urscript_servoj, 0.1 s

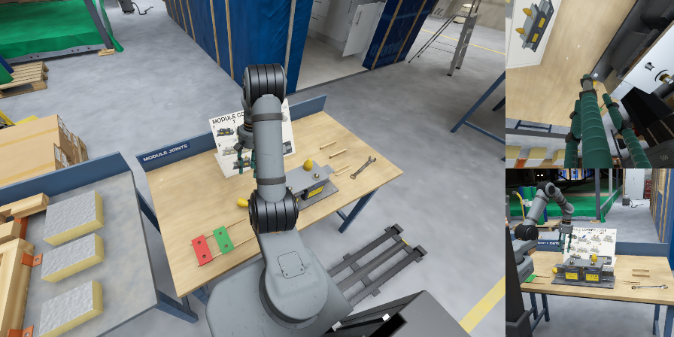R joints 12 9 34 104 -11 62 -23, 518 -128 965, -14 14 -98, -32 -94 -9, 57. Torso joints 806. Base. Camera 8 131 1637, 58 -31 -76, -47 -88 0
servoj([0.2135, 0.1604, 0.5862, 1.8149, -0.1921, 1.0811, -0.4091])
rq_move(142)
set_torso([0.806])
set_base([0.000, 0.000, 0.0000])

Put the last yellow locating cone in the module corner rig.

servoj([0.1923, 0.1353, 0.6241, 1.8799, -0.1376, 0.9814, -0.5086])
set_base([0.000, 0.000, 0.0001])
